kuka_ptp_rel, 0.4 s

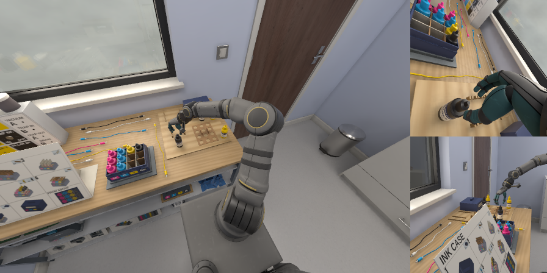R joints 45 44 64 102 -32 27 -18, 537 116 137, 1 0 -100, 72 69 1, 38, tips 12 14 105, 20 65 105, 6 65 105. Torso joints 544. Base. Camera 12 133 711, 59 -21 -78, -33 -94 0

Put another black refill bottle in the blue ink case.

PTP_REL {A1 -3.64, A2 2.22, A3 -5.71, A4 1.36, A5 -2.58, A6 -5.13, A7 1.03}
GRIP(22.2)
SET_thumb({thumb_x 0.0, thumb_y 10.2, thumb_z 0.1})
SET_index({index_x 0.0, index_y -8.4, index_z 0.0})
SET_middle({middle_x 0.0, middle_y -8.8, middle_z 0.8})
